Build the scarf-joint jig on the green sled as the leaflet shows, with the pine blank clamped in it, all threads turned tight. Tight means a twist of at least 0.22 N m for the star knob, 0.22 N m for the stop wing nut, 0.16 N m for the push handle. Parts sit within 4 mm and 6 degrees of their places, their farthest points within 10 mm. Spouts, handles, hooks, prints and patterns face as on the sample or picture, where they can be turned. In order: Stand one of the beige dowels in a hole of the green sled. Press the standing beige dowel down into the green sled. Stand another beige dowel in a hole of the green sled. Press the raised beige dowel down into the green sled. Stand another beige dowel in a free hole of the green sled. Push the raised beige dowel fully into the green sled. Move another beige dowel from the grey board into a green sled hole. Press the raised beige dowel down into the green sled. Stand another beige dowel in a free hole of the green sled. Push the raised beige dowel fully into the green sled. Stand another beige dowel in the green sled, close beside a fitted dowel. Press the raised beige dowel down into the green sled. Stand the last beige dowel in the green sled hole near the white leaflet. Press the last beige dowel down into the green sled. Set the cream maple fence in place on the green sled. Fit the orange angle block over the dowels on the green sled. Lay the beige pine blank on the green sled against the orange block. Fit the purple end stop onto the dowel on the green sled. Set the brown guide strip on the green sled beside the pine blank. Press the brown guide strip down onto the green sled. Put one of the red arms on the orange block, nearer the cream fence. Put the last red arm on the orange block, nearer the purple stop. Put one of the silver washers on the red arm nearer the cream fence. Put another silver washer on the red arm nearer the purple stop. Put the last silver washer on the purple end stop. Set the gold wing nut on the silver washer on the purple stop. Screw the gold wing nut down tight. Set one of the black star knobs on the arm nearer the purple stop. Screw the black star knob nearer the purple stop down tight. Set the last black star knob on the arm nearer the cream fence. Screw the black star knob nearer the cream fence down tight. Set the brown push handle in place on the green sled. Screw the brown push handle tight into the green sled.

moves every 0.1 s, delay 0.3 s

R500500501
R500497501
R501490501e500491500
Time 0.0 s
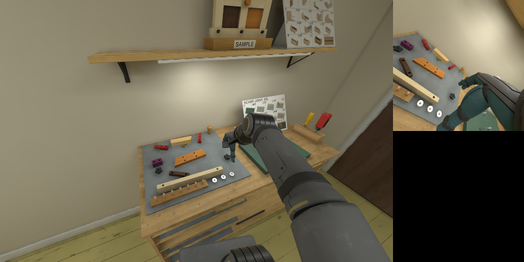C538 R535599343500600500485500599081t513490603i518589604m503590605e541560240 E491536

R501481501e500482500
R501473501e500474500
R500470501e500471500
R500472501e500471500
R500480501e500476500
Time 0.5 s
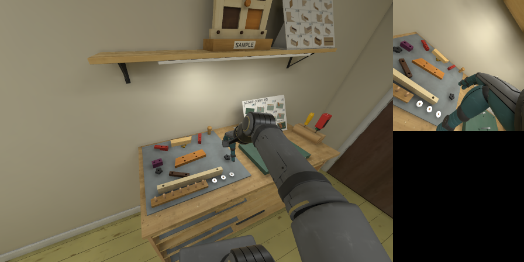C538 R535599343500600500485500599081t513490603i518589604m503590605e541560240 E491536

hold
hold
hold
hold
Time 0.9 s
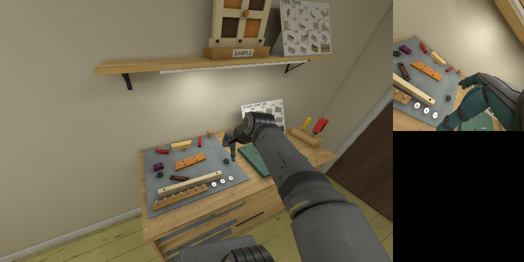C538 R535599343500600500485500599081t513490603i518589604m503590605e541560240 E491536

B499501501
B494505511
B486512528
B476520546
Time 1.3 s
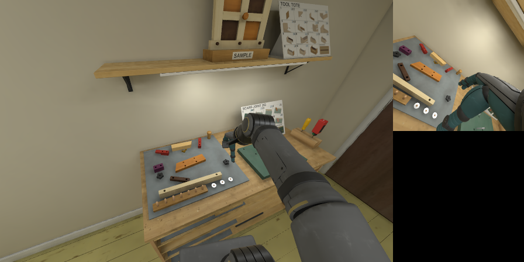C538 R535600343500600500485500599081t513490603i518589604m503590605e541560240 E491536

B469525557
B467526560
B470523554
B479516540
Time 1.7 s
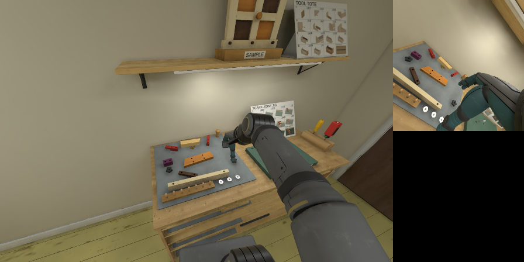C538 R535600343500600500485500599081t513490603i518589604m503590605e542560241 E491536

B489508520
hold
hold
hold
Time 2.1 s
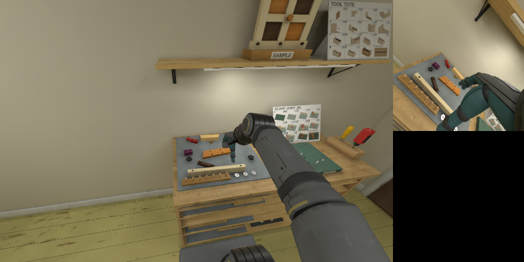C537 R535599344500600501485499599081t513490603i518589604m503590605e542560242 E491536

hold
hold
hold
E501501
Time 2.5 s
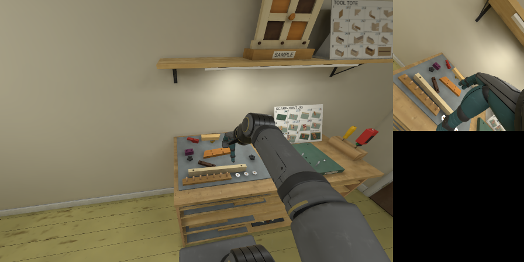C538 R535600343500600500485500599081t513490603i518589604m503590605e541560240 E491536

E509514
E524536
E535554
E535553
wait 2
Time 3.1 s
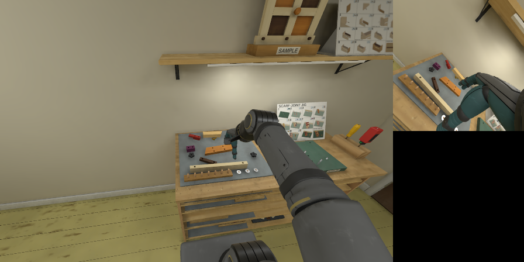C540 R538598343500600500488500599081t513490603i518589604m503590605e541559239 E493538

hold
hold
hold
hold
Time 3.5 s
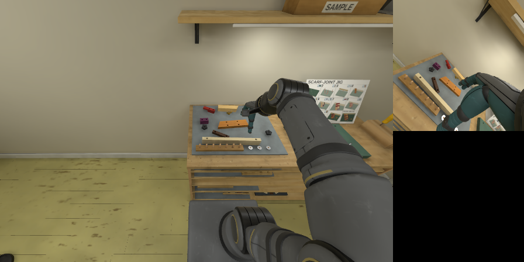C550 R552594338500600500500500600081t513490603i518589604m503590605e543555235 E500548

hold
hold
hold
Ri501500500m501500500
Ri502500500m502500500
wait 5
R496506503t500504501i500492501m500495500
R489514506500501500500t500510501i500487501m500489500
R479526512500502500500t500511501i500486501m500488500
R470537516500504500500t500513500i500489500m500488500
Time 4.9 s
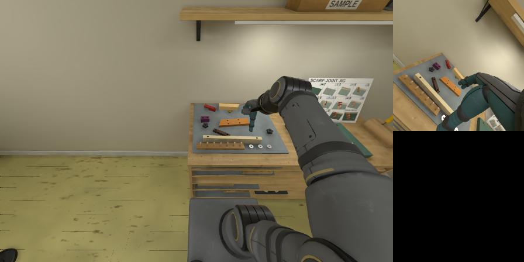C551 R553594338500600500500500600081t513490603i520589604m505590605e543555235 E500549

R464545519500506500500t500511500i500489500m500488500
R461549520500507500500t500512500i500489500m500488500
R460550521500508500500t500513500i500489500m500488500
R460550521500508500500t500511500i500488500m500488500
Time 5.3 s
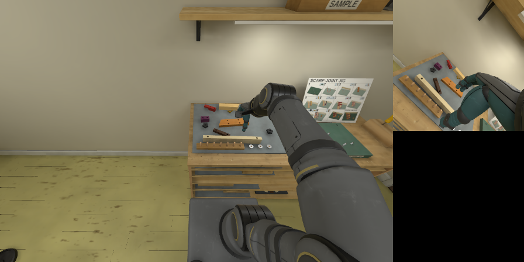C551 R547600341500600500502500600062t513501605i520574606m505577605e542554237 E500549

R459551521500508501500t500510500i500494500m500488500
R459550521500508501500t500509500i500494500m500495500
R459551521501508501500t500503500m500495500
R459550521501508501500t500504500
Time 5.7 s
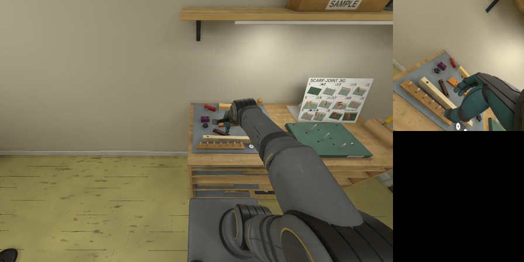C551 R535616347501600500511500599034t513515605i520561606m505563605e539552245 E500549

R459550520501508501500t500503499i500497499m500497499
R461550520501508501500t500502500i500499500m500499500
R466550518501506501500
R472547515
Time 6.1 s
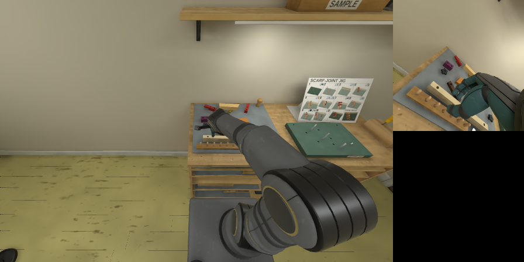C551 R522632354501600499519501598021t513522605i520555606m505555606e539551259 E500549

R482538510
R491528505
R497516502
R500507500
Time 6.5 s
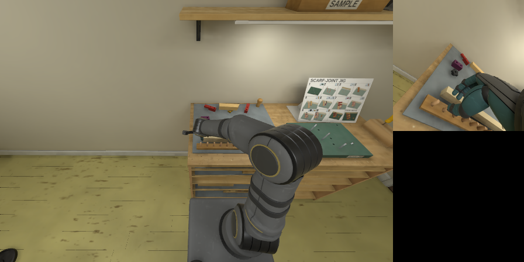C551 R511648359500600499526501596018t513524605i520554606m505555605e540555278 E500549

R501502500
hold
hold
hold
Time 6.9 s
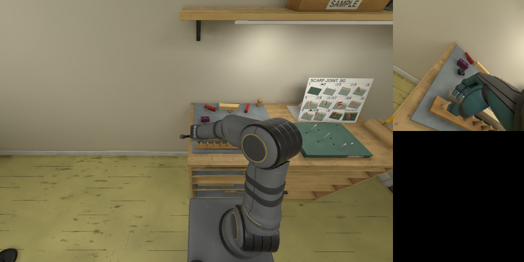C551 R508655360500600500527500596018t513524605i520554606m505555605e539558285 E500549

hold
R502499501
hold
R502499501
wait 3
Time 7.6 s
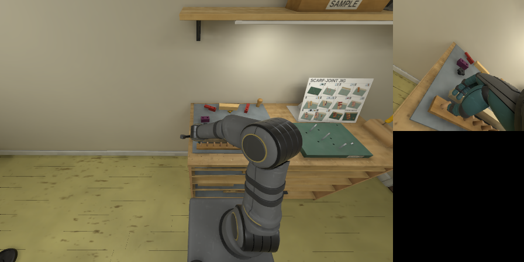C551 R508655361500600500527500596018t513524605i520554606m505555605e539558285 E500549

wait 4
R502503499500501500500
R503507499
R503513499
R502518500
R501519500
R501518500
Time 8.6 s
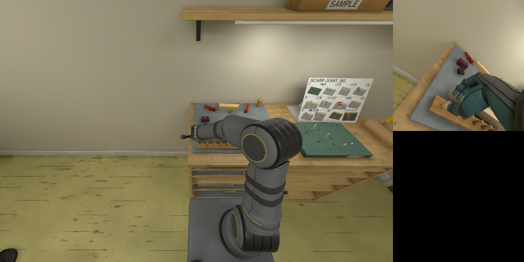C551 R509656360500600500527500596018t513524605i520554606m505555605e539558285 E500549

R500513500
R501508500
R501504500
hold
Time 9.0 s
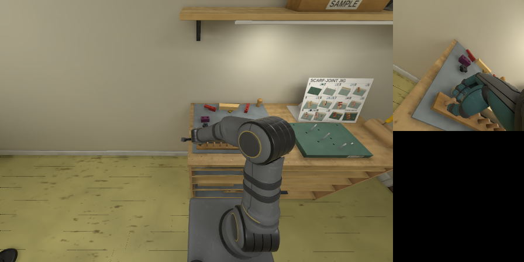C551 R509661360500600500528500596018t513524605i520554606m505555605e538560288 E500549

hold
hold
hold
hold
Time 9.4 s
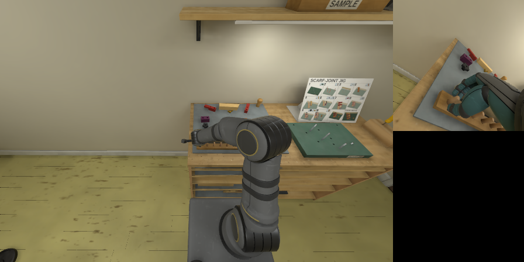C551 R509663360500600500527500596018t513524605i520554606m505555605e538561290 E500549

Rt500505500i500494500m500495500
hold
Rt500505500i500493500m500494500
Rt500505500i500493500m500494500
Rt500505500i500493500m500494500
Rt500505500m500494500
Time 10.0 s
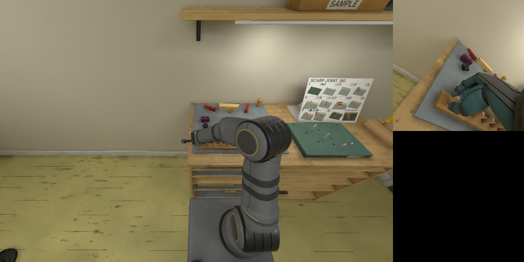C551 R509664360500600500527500596010t513527605i520550606m505551606e538561290 E500549

Rt500504499m500498499
Rt500508497i499496498m500497497
Rt501511496i499497498m500496497
Rt501509497i499498499m500497498
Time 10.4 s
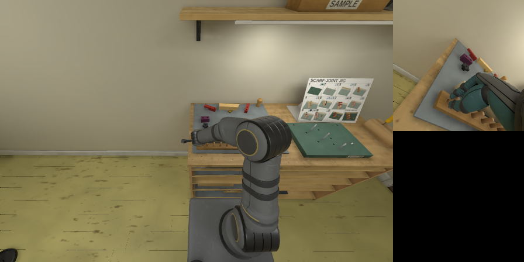C551 R509663360500600500527500596003t513530606i520544606m505546607e538561290 E500549

R501495500t501507497i500501499
R501486500
R501473500i500502500
R501460500t501507498i500502500
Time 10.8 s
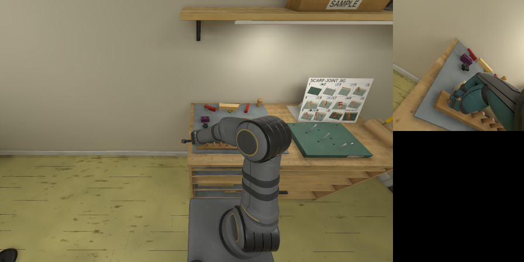C551 R509664360500600500527500596001t513531605i520541605m506547606e538561290 E500549

R500457500
R500463500
R500475500
hold
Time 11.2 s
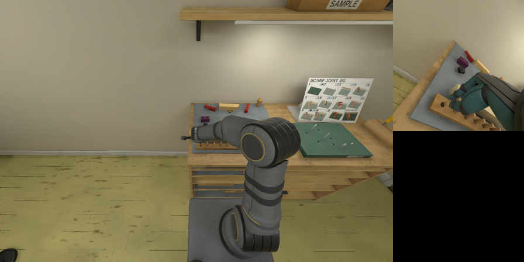C551 R509655360500600500527500596001t512530604i519542605m506547605e538558285 E500549

hold
R501498501
hold
hold
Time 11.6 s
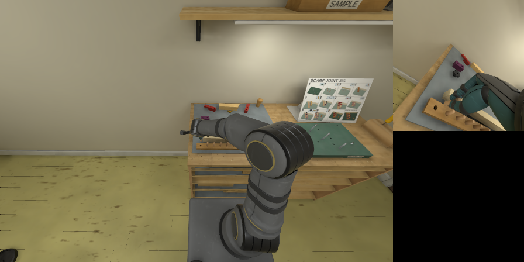C551 R509647360500600500527500596001t512530604i519542605m506547605e539556279 E500549

hold
B501496500
B503488500
B506479500
B509470500
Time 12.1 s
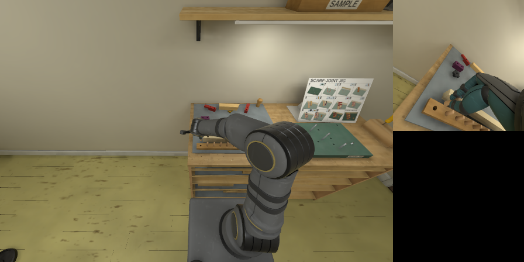C551 R509647360500600500527500596001t513530604i519542605m506547605e539556279 E500549

B512462500
B514454500
Rt502507498m499496498 B516448500
B517442500
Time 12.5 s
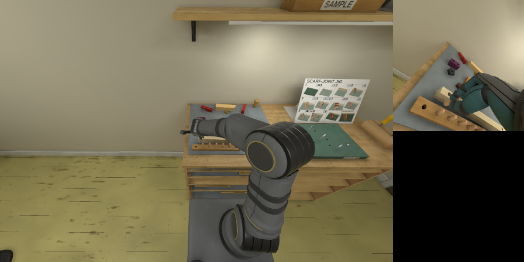C551 R510647360500600500527500596001t513531604i519542605m506547605e538556279 E500549

B519436500
B520432500
B521429500
B521428500
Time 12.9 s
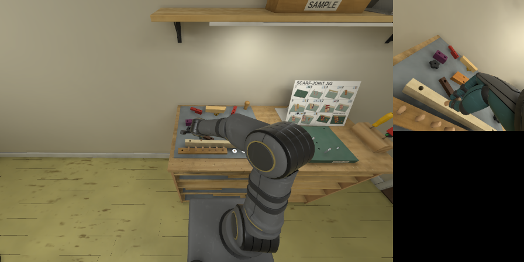C551 R510647360500600500527500596001t513531604i519542605m505546605e536556278 E500549

B521427500
B521428499
B521429499
B521432500
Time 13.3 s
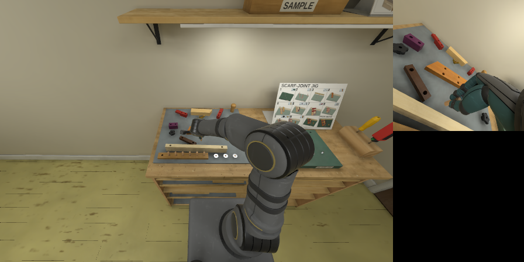C551 R509647360500600500527500596001t513531604i520542606m505546605e536556278 E500549

Rt500506498 B519436500
B518441500
B516446500
B514453500
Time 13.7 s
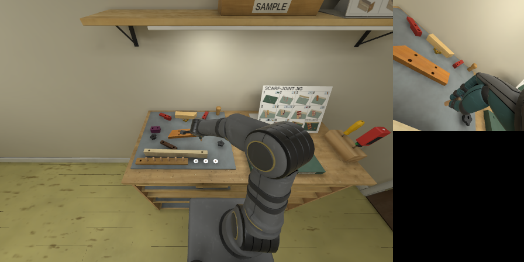C551 R509647360500600500527500596001t513531604i520542606m505546605e536556278 E500549

B511460500
B509469500
B507477500
B504487500
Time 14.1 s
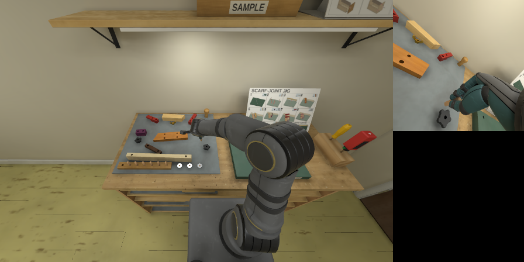C551 R509647360500600500527500596001t513531604i520542606m505546605e537556278 E500549

hold
hold
hold
hold
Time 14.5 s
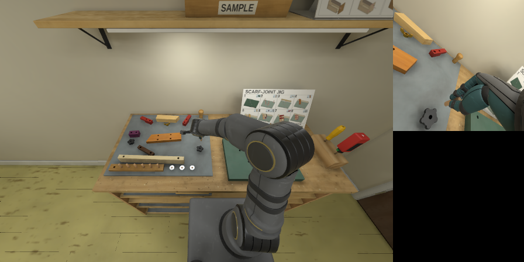C551 R509647360500600500527500596001t513531604i520543606m505546605e538556279 E500549

hold
R510500504t499506498i500500499
R520500507500502500500
R538500514500505500500
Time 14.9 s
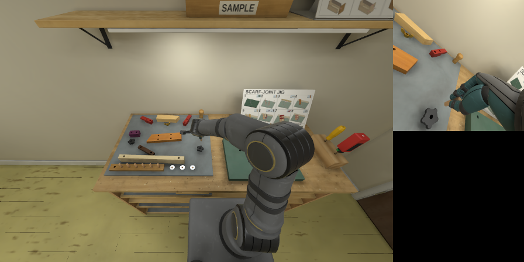C551 R509647360500600500527500596001t513531604i520543606m505546605e539556279 E500549

R552500519500509500500
R562500524500511500500
R567500525500512500500
R569501526500513500500
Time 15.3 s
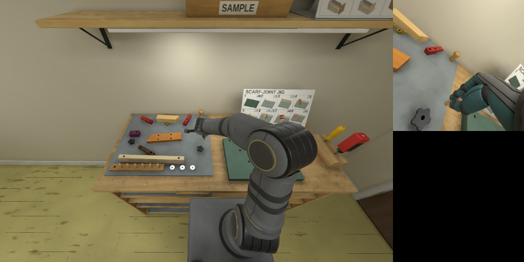C551 R516647363500600500530500595001t512531604i519542605m505546605e540556279 E500549

R569502525500513500500
R565506524500511500500
R557511521500509500500
R541515515
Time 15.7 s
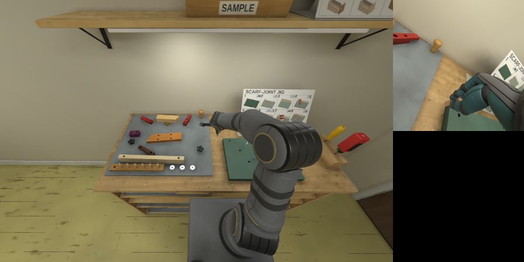C551 R536647370500600500542500591001t512531604i519542605m505546605e544557282 E500549

R524517509
R510513504
hold
hold
